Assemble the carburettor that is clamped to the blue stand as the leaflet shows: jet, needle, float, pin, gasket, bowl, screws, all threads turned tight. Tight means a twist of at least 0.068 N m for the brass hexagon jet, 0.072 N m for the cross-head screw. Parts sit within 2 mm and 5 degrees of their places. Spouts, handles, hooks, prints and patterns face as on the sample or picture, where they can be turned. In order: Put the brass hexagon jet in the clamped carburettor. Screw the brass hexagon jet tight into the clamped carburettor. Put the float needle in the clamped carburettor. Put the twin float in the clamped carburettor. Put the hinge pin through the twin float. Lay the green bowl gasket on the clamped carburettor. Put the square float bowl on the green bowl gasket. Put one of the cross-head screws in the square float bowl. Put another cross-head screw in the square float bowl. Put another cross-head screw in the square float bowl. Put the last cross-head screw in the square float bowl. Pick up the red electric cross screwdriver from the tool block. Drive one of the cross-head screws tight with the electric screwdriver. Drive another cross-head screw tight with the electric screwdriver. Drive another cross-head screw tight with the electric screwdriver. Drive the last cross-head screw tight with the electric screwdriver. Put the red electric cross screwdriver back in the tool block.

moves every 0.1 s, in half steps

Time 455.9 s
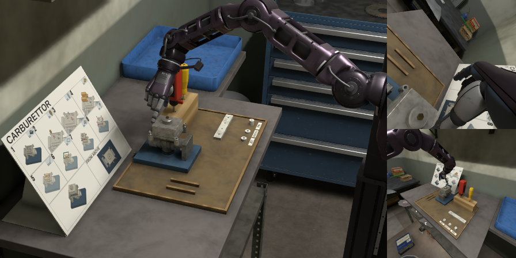C532 R479737640483599504467499405061t512489603i513589604m506537562r491534556l482533550e545662638

B494451500
B495456500
B496463500
B497473500
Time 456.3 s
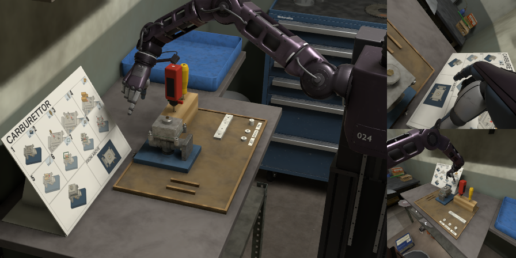C532 R465737649483599504467499405061t512489603i513589604m506537562r491534556l482533550e529661647

B499486500
hold
hold
hold
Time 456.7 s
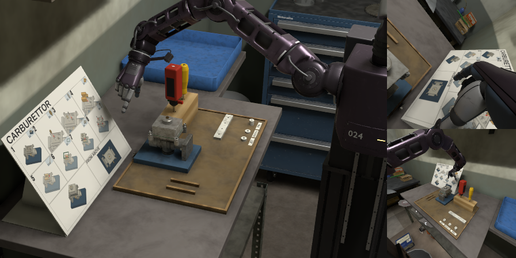C532 R460737652483598504467499405061t512489603i513589604m506537562r491534556l482533550e526661649

hold
hold
hold
hold
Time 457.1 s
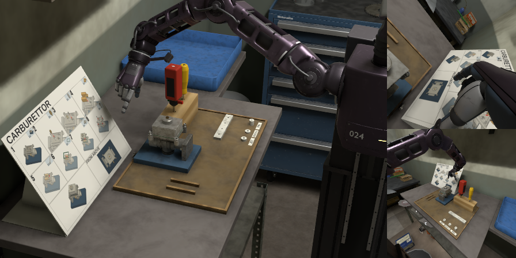C532 R460737652483598504467499406061t512489603i513589604m506537562r491534556l482533550e526662649

hold
hold
hold
hold
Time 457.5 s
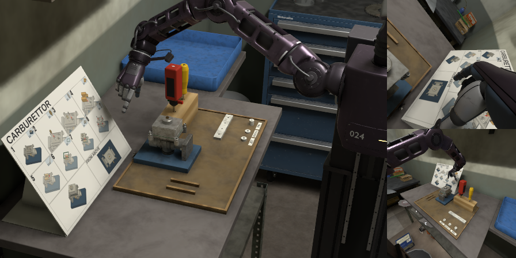C532 R460737652483598504467499405061t512489603i513589604m506537562r491534556l482533550e526662649

hold
hold
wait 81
R502504496
R502516496e497522500
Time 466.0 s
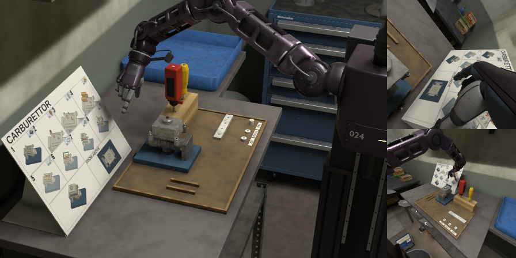C532 R460737652483598504467499405061t512489603i513589604m506537562r491534556l482533550e526662649

R502534496e497540500
R500546497e497552500
R502544499e497550500
R502532499e499540498
